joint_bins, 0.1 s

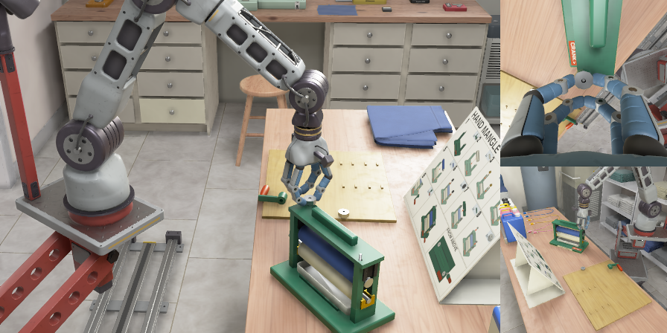R joints 65 24 106 0 50 136, 503 -471 195, 0 0 -100, -93 36 0, 21, tips 18 -18 145, 18 19 145, -18 5 141, -18 -4 140. Torso joints 404. Base. Camera -551 -1165 947, 68 55 -47, 63 -78 -1

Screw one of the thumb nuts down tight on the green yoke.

128 128 128 128 128 128 11 128 128 128 128 128 128 128 128 128 128 128 128 128 128 128 128
